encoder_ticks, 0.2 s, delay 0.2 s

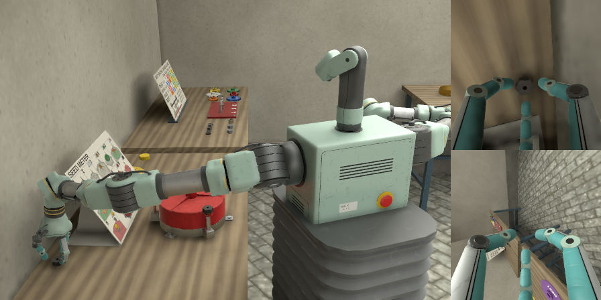R joints 80 66 -79 130 65 -100 -39, 557 -353 236, 79 -21 -58, -35 61 -71, 38, tips 0 -27 147, 23 14 146, -23 13 146. L joints 54 73 -56 37 107 -88 -104, 370 783 36, 7 12 -99, 2 99 12, 48, tips 0 32 146, 27 -16 146, -28 -15 147. Torso joints 375. Base. Camera -939 618 844, 89 -27 -37, -30 -95 -3
2959,2796,1149,3522,2785,913,1602,38,0,-27,147,23,14,146,-23,13,146,2658,2880,1413,2473,3271,1045,869,48,0,32,146,27,-16,146,-28,-15,147,375,0,0,2048

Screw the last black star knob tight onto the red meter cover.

2959,2797,1149,3523,2785,913,1602,37,0,-27,146,23,14,146,-23,13,146,2644,2862,1418,2440,3266,1068,819,48,0,33,146,28,-17,146,-28,-15,147,375,0,0,2048
